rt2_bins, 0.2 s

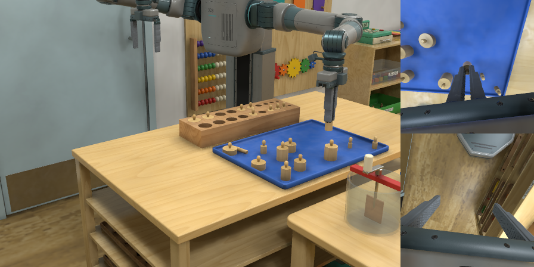R 510 -109 1017, 0 0 -100, 0 100 0, 128. L 495 771 878, 0 1 -100, -100 2 0, 10. Base. Camera 1993 1497 1432, -70 -62 -35, -66 76 -1

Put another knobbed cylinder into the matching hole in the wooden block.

0 128 128 128 128 128 128 0 119 93 133 128 128 128 255 128 128 128
